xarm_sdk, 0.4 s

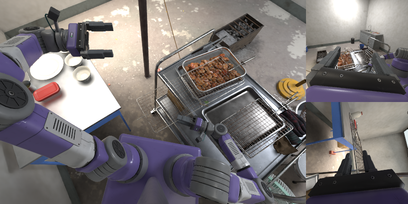R 313 -91 87, 18 98 -12, 5 11 99, 34. L 383 224 554, 27 -96 -7, -96 -26 -12, 94. Camera 28 11 928, 39 7 -92, 18 -98 0
right.set_servo_cartesian([312.5, -91.0, 87.1, 96.6, -1.9, 169.4])
right.set_gripper_position(311)
left.set_servo_cartesian([383.4, 223.6, 554.4, -119.3, -81.8, -135.4])
left.set_gripper_position(850)

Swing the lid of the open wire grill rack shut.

right.set_servo_cartesian([312.5, -90.8, 87.1, 96.6, -1.9, 169.4])
right.set_gripper_position(68)
left.set_servo_cartesian([383.5, 223.6, 554.4, -119.4, -81.8, -135.4])
